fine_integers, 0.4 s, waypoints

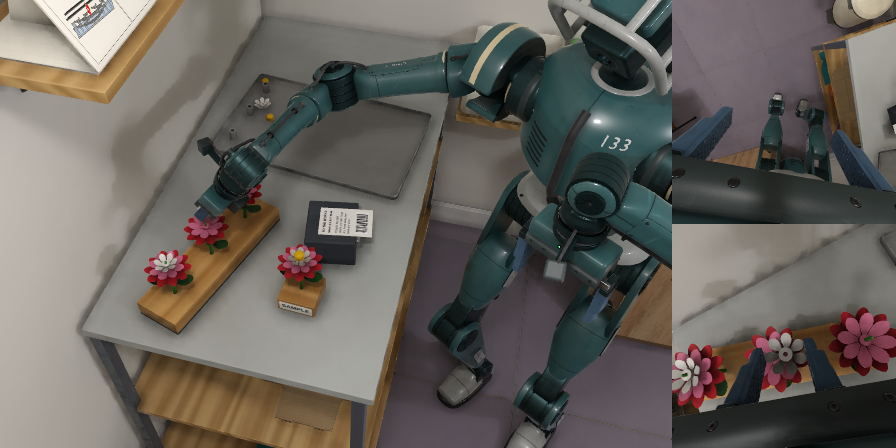R 557 -499 174, 13 -54 -83, -97 -26 2, 43. L 390 147 400, 0 0 -100, 0 -100 0, 110. Base. Camera 997 346 1197, -44 -47 -76, -73 68 0
55687,-49946,17395,21442,-16338,6426,4305,39013,14717,39967,-31415,-20,-31,11000,0,0,0

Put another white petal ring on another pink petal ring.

57227,-49555,16775,21419,-16352,6574,3309,39000,14728,39966,-31421,-20,-21,11000,0,-1,-1
